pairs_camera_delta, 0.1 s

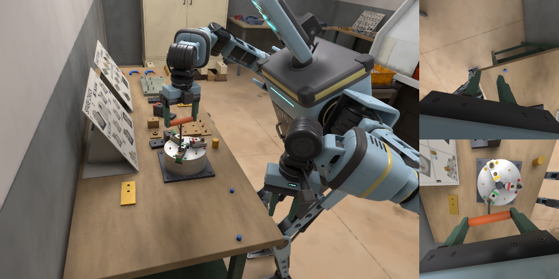R -94 -63 900, -8 84 54, 83 -24 50, 89. L 172 173 654, -7 84 53, -97 -18 16, 36. Base. Camera 661, 8 -85 -53

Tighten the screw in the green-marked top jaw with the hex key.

R: position x=+1 y=-10 z=-5 rotation rx=+0.6 ry=-6.3 rz=-4.0 grip=-10 | L: position x=+0 y=+0 z=+0
